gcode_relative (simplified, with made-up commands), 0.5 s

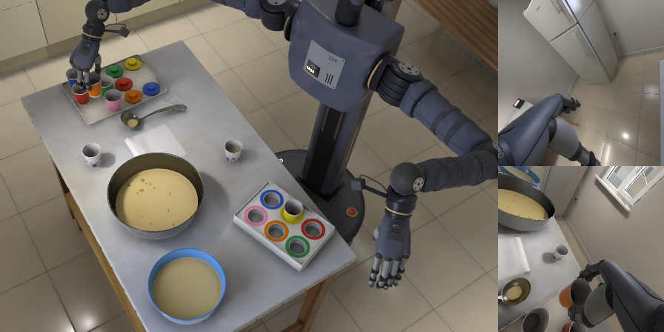R 542 -576 181, 0 0 -100, 95 32 0, 46, tips 15 16 125, 24 77 125, 6 77 125, -10 41 59, -22 41 54. L 540 471 337, 0 0 -100, -85 -52 0, 96, tips 15 12 123, 21 -106 124, 4 -106 125, -13 -107 122, -28 -104 102. Base. Camera 1257 581 1522, -49 -34 -80, -66 75 8

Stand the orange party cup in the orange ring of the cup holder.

T1 G91 G1 X-9.1 Y106.0 Z2.9 A-0.2 B0.2 C1.6 S31.4
